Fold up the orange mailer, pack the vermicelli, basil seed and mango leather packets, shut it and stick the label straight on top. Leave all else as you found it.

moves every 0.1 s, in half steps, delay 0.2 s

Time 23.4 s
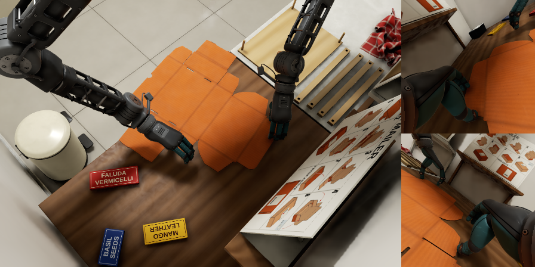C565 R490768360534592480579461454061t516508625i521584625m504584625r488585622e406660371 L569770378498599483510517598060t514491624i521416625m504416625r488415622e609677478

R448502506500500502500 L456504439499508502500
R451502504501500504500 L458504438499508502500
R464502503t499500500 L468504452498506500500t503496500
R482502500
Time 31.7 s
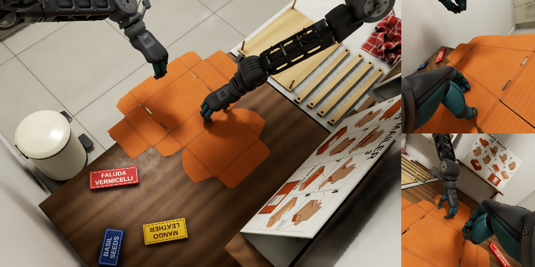C565 R474740418522595478566469432000t514539623i521548625m504550624r488551622e395647392 L524768399504600502592495538052t515485624i521418626m504418626r488420622e616670428

R460600547484500485500 L486454520499490502500i500489500m500489499
R465608535487500491500 L479462532499486502500
R474608529492500492500e576570549 L476466539497484505500i500499500
R485574514t501501500i501508502m500503501r500502500 L475468539497482505500
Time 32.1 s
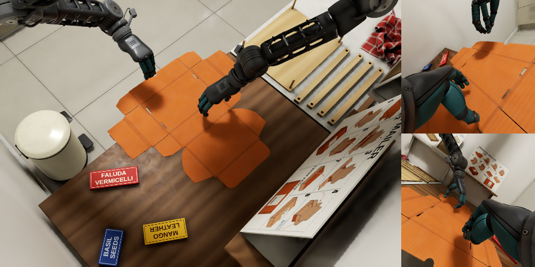C565 R467758426531589468562455436000t514539623i521548625m504550624r488551622e406660405 L522760402503600502590496543077t515498624i521406625m504407625r488407622e619670435

R495532503t501494501i501512502m500509501r500508500 L476474539497482505500
R494506499t500489501i501512501m500514501r500508499 L475494539499482502500
Rt500490501i500516501r500509499 L479516540498482500500e475522560
Rt500494500i500513500r500507500 L481530540498480500500
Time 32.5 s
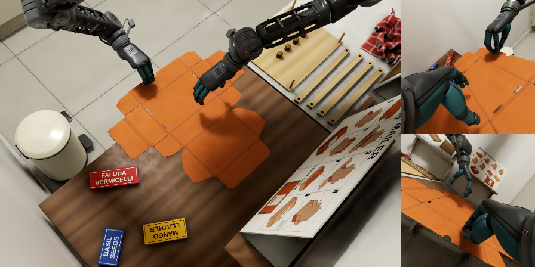C565 R465768427533588466561453436008t514534624i522555627m504558625r488557622e413666409 L517756410500600501584500555078t515499624i521407625m504406625r488406622e618675450

Ri499506499 L484536537500480500500
L486540534500484500500
Rt501500500r500501500 L489542523500488500500
L495542512
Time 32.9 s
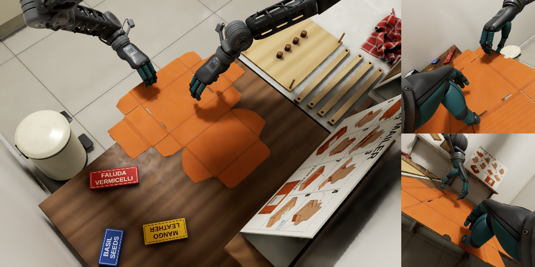C565 R465768427533588466561453436021t514528624i521565626m504564626r488564622e413666409 L513763418500600500576500565078t515499624i521407625m504406625r488406622e611679461

Rt501501501i500499500 L499542504
L500544500
Rt500501500 L500542500
L503532503
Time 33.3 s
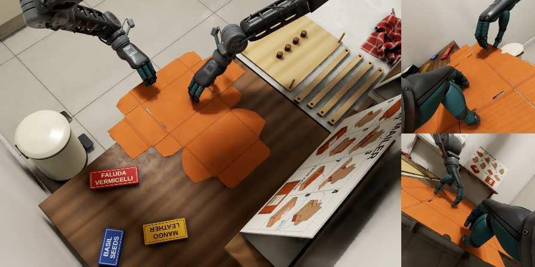C565 R465768427533588466561453436020t515529625i521564626m504564626r488565621e413666409 L512771419499600500574501567078t514501624i521407625m503410624r488406622e606681464

hold
Lt501497501i500499501m501494502
Lt501496501m502493502
Lt502496501m502492503
